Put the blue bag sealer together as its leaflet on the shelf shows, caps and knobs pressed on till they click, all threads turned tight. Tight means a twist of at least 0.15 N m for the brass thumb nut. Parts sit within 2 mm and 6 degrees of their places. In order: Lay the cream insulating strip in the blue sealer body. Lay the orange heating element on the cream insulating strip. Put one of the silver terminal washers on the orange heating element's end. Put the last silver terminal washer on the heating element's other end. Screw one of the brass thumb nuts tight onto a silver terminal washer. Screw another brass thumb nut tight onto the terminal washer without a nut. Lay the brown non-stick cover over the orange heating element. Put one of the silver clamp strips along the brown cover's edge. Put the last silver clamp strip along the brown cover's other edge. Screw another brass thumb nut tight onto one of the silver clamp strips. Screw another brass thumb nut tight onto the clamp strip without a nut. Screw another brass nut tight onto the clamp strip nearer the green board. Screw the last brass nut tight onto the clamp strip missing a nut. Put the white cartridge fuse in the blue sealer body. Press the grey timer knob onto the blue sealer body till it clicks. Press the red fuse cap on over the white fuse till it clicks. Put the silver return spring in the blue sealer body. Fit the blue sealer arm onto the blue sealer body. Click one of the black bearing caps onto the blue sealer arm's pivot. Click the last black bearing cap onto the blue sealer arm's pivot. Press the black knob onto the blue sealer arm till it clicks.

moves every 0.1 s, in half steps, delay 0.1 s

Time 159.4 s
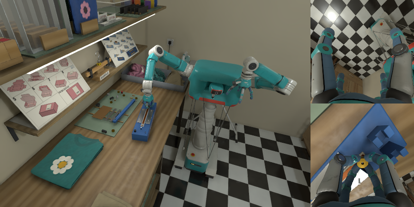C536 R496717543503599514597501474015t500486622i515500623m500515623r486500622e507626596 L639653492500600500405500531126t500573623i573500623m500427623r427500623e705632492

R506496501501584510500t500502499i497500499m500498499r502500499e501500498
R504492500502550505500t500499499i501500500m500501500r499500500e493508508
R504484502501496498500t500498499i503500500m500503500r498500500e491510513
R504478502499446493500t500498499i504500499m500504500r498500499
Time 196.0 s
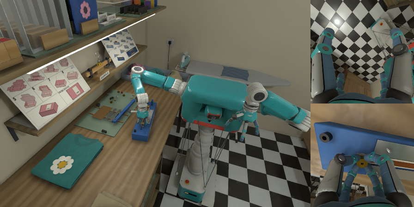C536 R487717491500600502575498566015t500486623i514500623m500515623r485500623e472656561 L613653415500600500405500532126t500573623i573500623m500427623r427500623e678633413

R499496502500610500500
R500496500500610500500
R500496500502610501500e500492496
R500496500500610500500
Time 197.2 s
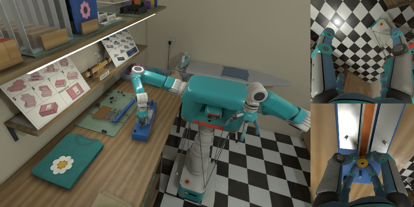C536 R487717491502600501575499434023t500482623i518500623m500518623r482500622e472656562 L613653415500600500405500532126t500573623i573500623m500427623r427500623e678632413

R500498500500390500500t500495500i505500500m500506500e499494497
R499498502500390500500m500502500r498500501
R501498503500390500500
R502498501500390500500
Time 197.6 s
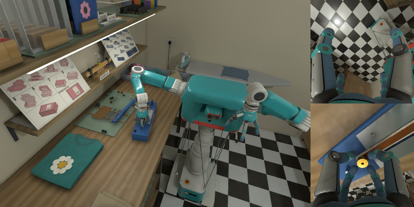C536 R487717491501600502599499511034t500476623i524500623m500524623r477500623e472656561 L613653415500600500405500532126t500573623i573500623m500427623r427500623e678633413

R502498501500390500500e499496502
R500496500500392500500
R501498503500392500500
R501498503498390499500
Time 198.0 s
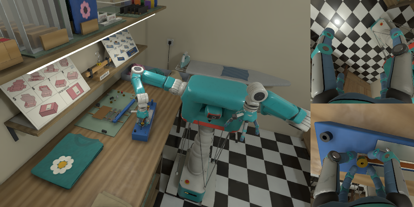C536 R487717491500600502559498581034t500476623i524500623m500524623r477500623e472656561 L613653415500600500405500532126t500573623i573500623m500427623r427500623e678632414

R502498501498390499500
R500496500500390500500e499504502
R500498500500390500500
R501498503500390500500
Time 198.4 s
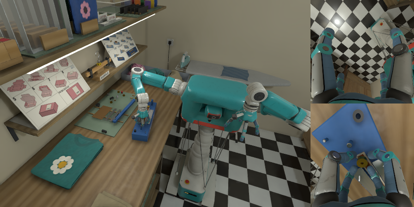C536 R487717491499600502480498598034t500476623i524500623m500524623r477500623e472658561 L613653415500600500405500532126t500573623i573500623m500427623r427500623e678632413

R501498503500390500500e500508504
R500496500498390499500
R500496500498390499500e502502505
R499498502500390500500
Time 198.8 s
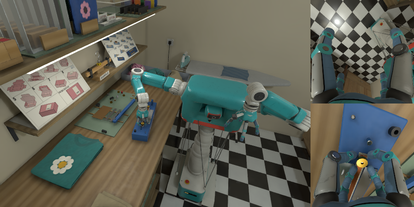C536 R487717491500600500414500551034t500476623i524500623m500524623r477500623e472660562 L613653415500600500405500532126t500573623i573500623m500427623r427500623e678632413

R501498503499390502500
R502498501500390500500
R502498501500390500500
R500498500500392500500
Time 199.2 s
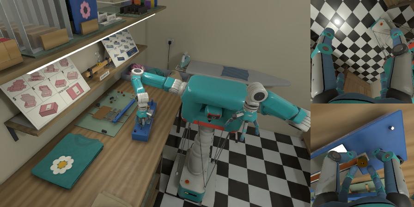C536 R487717491500600500404500470034t500476623i524500623m500524623r477500623e472661563 L613653415500600500405500532126t500573623i573500623m500427623r427500623e678633414

R499498502500392500500e500502504
R499496502500390500500
R502498501500390500500
R502498501500400500500t500504500i496500500m500496500r505500500
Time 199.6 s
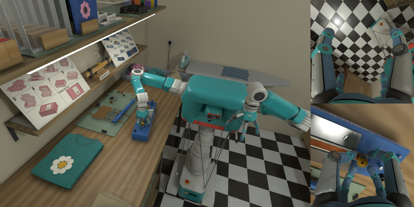C536 R487717491501600500457500410034t500476623i524500623m500524623r477500623e472662563 L613653415500600500405500532126t500573623i573500623m500427623r427500623e678632414

R499498502500418500500
R499498502500444500500m500496500r505500500
R500498500500474500500t500504500i496500500m500496500r505500500
Ri496500500m500496500r505500500
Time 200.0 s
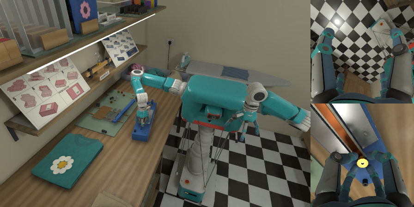C536 R487717491501600500507500400027t500480623i520500623m500521623r481500623e472663563 L613653415500600500405500532126t500573623i573500623m500427623r427500623e678633414

Rt500504500i496500500m500496500r505500500
R502496501498500499500t500504500i496500500m500495500r501500499
Rt500499500i501500500m500495500r500500499
R501498503500500500500t500503499i495500498m500495498r507500497
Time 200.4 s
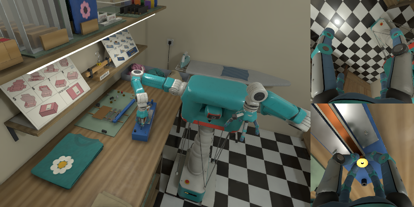C536 R487717491502600500510500400020t500483623i517500623m500517624r483500624e472663563 L613653415500600500405500532126t500573623i573500623m500427623r427500623e678633414

R501498503502512501500t500509495i487500493m500487492r517500492
R501498503502536501500t500512494i482500491m500483490r520500490e500490500
R502496501500564500500t500512494i482500491m500482490r519500490
R504496502500590500500i482500490m500482490r519500489
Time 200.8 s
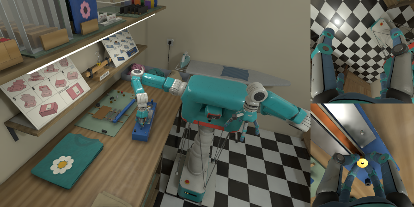C536 R487717491501600500491500400017t500484622i516500622m500515622r485500623e472663563 L612653415500600500405500532126t500573623i573500623m500427623r427500623e678632414

R502496501500604500500t500510495i485500492m500485492r517500491
R502496501500608500500i484500491m500484491r519500490e501494503
R502496501500610500500i485500492m500485492r517500491
R502496501500610500500
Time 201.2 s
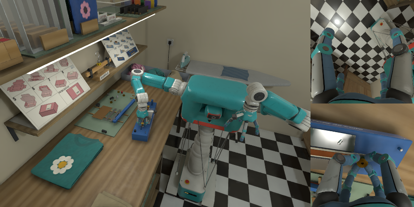C536 R487717491501600500424500436017t500485622i516500622m500515622r485500623e472662563 L613653415500600500405500532126t500573623i573500623m500427623r427500623e678633413

R502496501500610500500
R502496501500610500500e501488498
R502496501500610500500
R502496501500610500500
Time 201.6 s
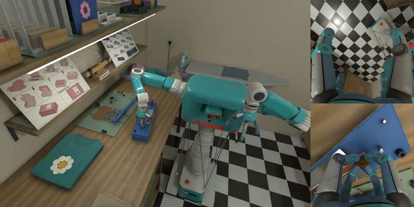C536 R487717491500600500401500513017t500485622i516500622m500515622r485500623e472660563 L613653415500600500405500532126t500573623i573500623m500427623r427500623e678633414

R500496500500610500500i484500491m500483490r518500490
R500496500500610500500i485500492m500485492r517500491
R500496500500610500500e501486498
R500496500500610500500
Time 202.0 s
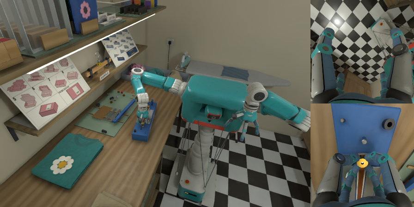C536 R487717491500600501435499576017t500485622i516500622m500515622r485500623e472659562 L613653415500600500405500532126t500573623i573500623m500427623r427500623e678633414

R500496500502610501500
R499496502500610500500
R499496502500610500500
R499496502500610500500t500511494i483500490m500482490r520500489
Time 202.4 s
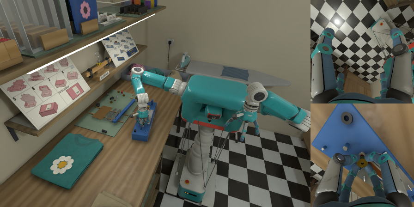C536 R487717491500600501522499597017t500485622i516500622m500515622r485500623e472658562 L613653415500600500405500532126t500573623i573500623m500427623r427500623e678633414

R499496502502610501500t500513493i481500489m500480489r522500488e500490500
R501496503502610501500t500515492i478500488m500478487r524500486
R501496503500610500500
R499496502500610500500
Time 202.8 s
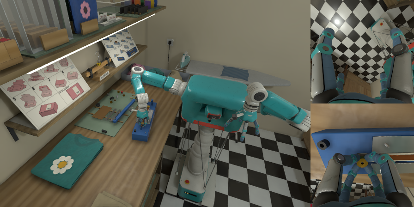C536 R487717491501600502587499549016t500485622i515500622m500515622r486500623e472656561 L613653415500600500405500532126t500573623i573500623m500427623r427500623e678632414

R501496503500610500500t500510495i485499492m499485492r517499491e502492496
R501496503502610501500i484499491m499484491r518499490
R501496503500610500500i485499492m499485492r517499491
R501496503500610500500t500512494i483499490m499483490r520499489
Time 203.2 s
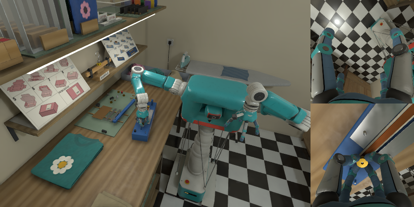C536 R487717491501600501595500469017t500485622i515500622m500515622r485500623e472656562 L613653415500600500405500532126t500573623i573500623m500427623r427500623e678632413

R501496503500600500500t500507497i490500495m500490495r511500495
R501496503501582498500t500501500i499500500m500499500r501500500
R501496503500544500500t500499500i501500500m500501500r499500500e502494501
R501498503500490500500t500497500i502500500m500502500r498500500
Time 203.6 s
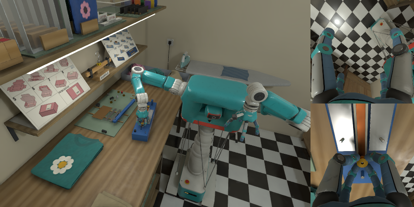C536 R487717491501600501558500419018t500484623i516500623m500516623r485500624e472656562 L613653415500600500405500532126t500573623i573500623m500427623r427500623e678632413

R502498501500444500500t500496499i503500499m500503499r497500499
R500498500500412500500t500494500i506500500m500506499r493500499
R499498502500396500500m500506500r493500499
R501498503500390500500r495500500
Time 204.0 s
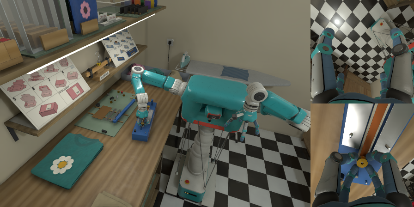C536 R487717491501600501587500451028t500479622i520500623m500520622r480500623e472656562 L613653415500600500405500532126t500573623i573500623m500427623r427500623e678633414

R502498501500390500500e499498497
R500498500500390500500t500499500i501500500
R500496500500390500500i501500500
R502496501498390499500e500504500
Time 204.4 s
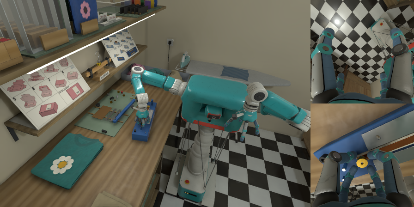C536 R487717491501600502595499531033t500477623i523500623m500524623r476500623e472656561 L613653415500600500405500532126t500573623i573500623m500427623r427500623e678632414

R501498503498390499500
R501498503500390500500
R502498501500390500500
R500498500500390500500e500498500
